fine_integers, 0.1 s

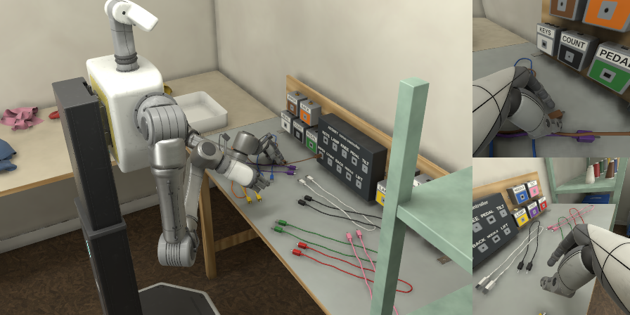R 419 -140 923, 69 18 -70, 26 -97 0, 12, tips 15 31 134, 17 70 136, 7 47 80, -11 44 71. L 637 99 816, 57 -30 -77, -46 -89 1, 12, tips 15 -31 135, 16 -71 136, 7 -47 80, -11 -43 71. Base. Camera -283 -1442 1916, 36 78 -52, 89 -45 -4
41947,-14013,92266,-27901,-3660,-11625,1165,1528,3055,13394,1669,6974,13563,678,4706,8031,-1076,4351,7092,63723,9909,81615,27255,-6611,9866,1174,1533,-3118,13452,1649,-7113,13562,686,-4712,7985,-1110,-4350,7093,0,0,0

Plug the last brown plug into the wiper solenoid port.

41986,-13980,92262,-27904,-3664,-11625,1201,1581,3027,13402,1652,7027,13570,673,4695,8029,-1077,4286,7096,63504,9868,81420,27606,-5978,10036,1029,1533,-3318,13452,1648,-6913,13562,662,-4667,7952,-1111,-4349,7102,-1,2,1
